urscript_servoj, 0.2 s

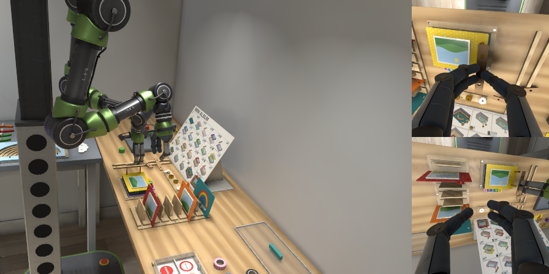R joints -16 -24 134 -28 -109 -91, 301 -174 1036, 1 25 -97, -15 96 24, 25, tips 0 -22 146, 12 20 147, -12 21 147. L joints -46 -15 103 -21 -109 -47, 275 50 891, 0 -18 -98, -1 98 -18, 2, tips 0 9 144, 12 -10 146, -12 -10 146. Torso joints 803. Base. Camera -90 -1306 1629, 42 82 -39, 91 -40 12
servoj([-0.2796, -0.4233, 2.3453, -0.4808, -1.8981, -1.5864]) # right
rq_move(205) # right
set_thumb([0.000, -0.022, 0.146]) # right
set_index([0.012, 0.020, 0.147]) # right
set_middle([-0.012, 0.021, 0.147]) # right
servoj([-0.7987, -0.2641, 1.8014, -0.3696, -1.9038, -0.8176]) # left
rq_move(250) # left
set_thumb([0.000, 0.009, 0.144]) # left
set_index([0.012, -0.010, 0.146]) # left
set_middle([-0.012, -0.010, 0.146]) # left
set_torso([0.803])
set_base([0.000, 0.000, 0.0000])

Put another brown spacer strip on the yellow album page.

rq_move(204) # right
set_index([0.012, 0.021, 0.147]) # right
servoj([-0.8686, -0.2679, 1.7906, -0.3510, -1.9240, -0.7452]) # left
rq_move(255) # left
set_thumb([0.000, 0.002, 0.141]) # left
set_index([0.012, -0.004, 0.144]) # left
set_middle([-0.012, -0.005, 0.144]) # left
set_base([0.000, 0.000, 0.0002])
